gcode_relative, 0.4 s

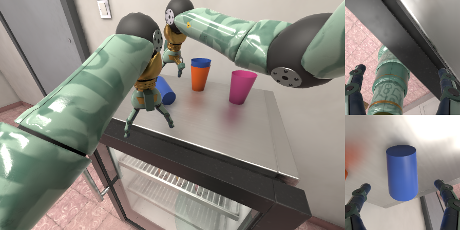R 535 -164 102, 37 7 -93, -17 98 0, 77, tips 0 -44 96, 0 43 97. L 352 -63 55, 0 0 -100, 0 -100 0, 83, tips 0 50 96, 0 -49 97. Camera 116 -31 249, 78 -28 -56, -34 -94 0

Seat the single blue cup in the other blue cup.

T1 G91 G1 X15.2 Y1.7 Z-37.9 A0.0 B0.1 C-0.5 S77.3
